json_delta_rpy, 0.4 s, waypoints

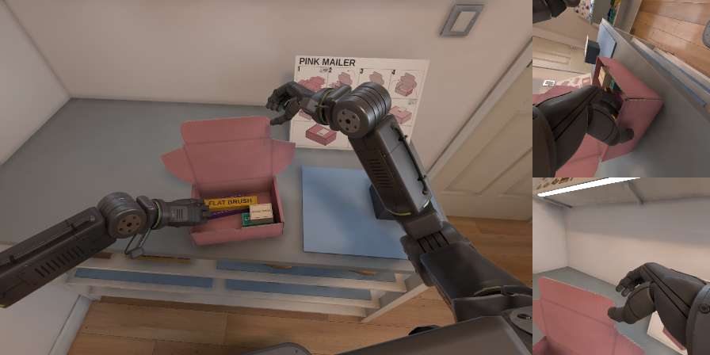R 566 -119 299, 29 62 -73, 94 -7 32, 28, tips 12 19 105, 18 60 105, 3 60 105, -11 60 102, -23 62 92. L 483 106 58, 50 -3 -87, 12 99 3, 25, tips 12 -21 105, 17 -58 105, 3 -59 105, -10 -59 102, -24 -61 91. Base. Head -11 50. Camera 129 -15 622, 62 -13 -77, -20 -98 0

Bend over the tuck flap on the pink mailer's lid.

{"right": {"position": {"x": 4.8, "y": 23.5, "z": -24.0}, "thumb": {"thumb_x": 0.0, "thumb_y": -0.1, "thumb_z": 0.0}, "index": {"index_x": 0.0, "index_y": -0.7, "index_z": 0.0}, "middle": {"middle_x": 0.0, "middle_y": -0.5, "middle_z": 0.0}, "little": {"little_x": 0.0, "little_y": -0.1, "little_z": 0.0}}, "left": {"position": {"x": -0.7, "y": -0.5, "z": -0.6}, "grip": 0.19, "thumb": {"thumb_x": 0.0, "thumb_y": -6.0, "thumb_z": 0.0}, "index": {"index_x": 0.0, "index_y": 4.0, "index_z": 0.0}, "middle": {"middle_x": 0.0, "middle_y": 5.0, "middle_z": 0.0}, "ring": {"ring_x": 0.0, "ring_y": 4.0, "ring_z": 0.0}, "little": {"little_x": 1.0, "little_y": 6.0, "little_z": 0.0}}, "base": {"forward": 0.0, "left": -0.3, "turn_left": 0.0}}
